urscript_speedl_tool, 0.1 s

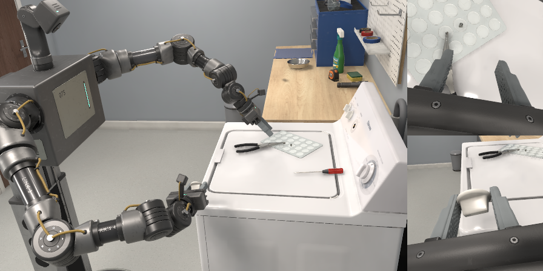R -79 676 1036, 28 15 95, 95 -19 -25, 39. L 202 686 1421, 64 75 -15, -10 -12 -99, 57. Camera 775, -4 43 90, 100 9 0

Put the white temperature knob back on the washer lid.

speedl(in_tool([0.093, -0.062, 0.087, -0.03, 0.26, -0.09]), a=5) # right
rq_move(187) # right
speedl(in_tool([-0.130, 0.176, -0.131, -0.42, 0.04, -0.12]), a=5) # left
rq_move(122) # left
